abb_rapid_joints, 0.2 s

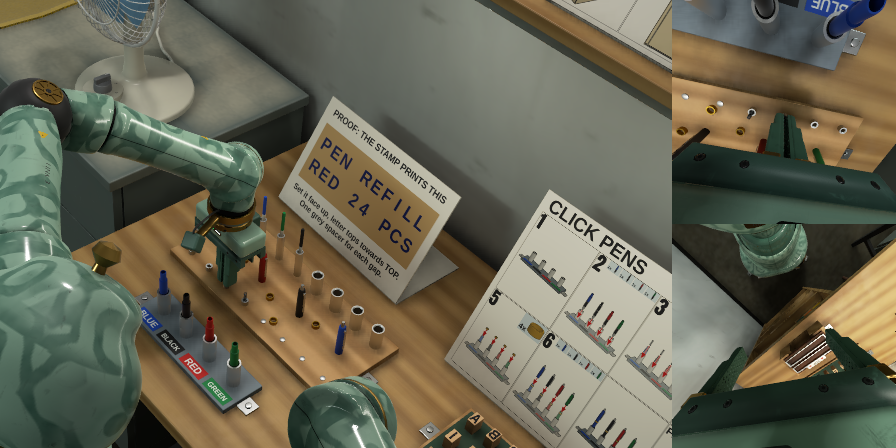R joints 127 12 -97 113 144 -95 125, 349 7 244, 0 0 -100, 0 100 0, 110. L joints 31 98 -50 96 116 -73 50, 338 586 37, -1 0 -100, -50 87 1, 4. Torso joints 291. Base. Camera 166 -478 1159, 22 70 -68, 97 -21 10
T_ROB_R: MoveAbsJ [127.4,12.3,-97.2,112.8,143.8,-94.7,124.8], vmax, fine, tool0;
T_ROB_R: g_MoveTo 110.0;
T_ROB_L: MoveAbsJ [31.0,98.4,-49.9,96.0,115.9,-73.5,50.1], vmax, fine, tool0;
T_ROB_L: g_MoveTo 3.7;
Set_torso [291.5];
Set_base [0.0,0.0,0.0];

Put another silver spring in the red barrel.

T_ROB_R: MoveAbsJ [127.4,12.4,-97.2,112.9,143.8,-94.7,124.8], vmax, fine, tool0;
T_ROB_L: MoveAbsJ [31.5,100.3,-48.9,97.2,117.8,-75.1,50.5], vmax, fine, tool0;
T_ROB_L: g_MoveTo 0.0;
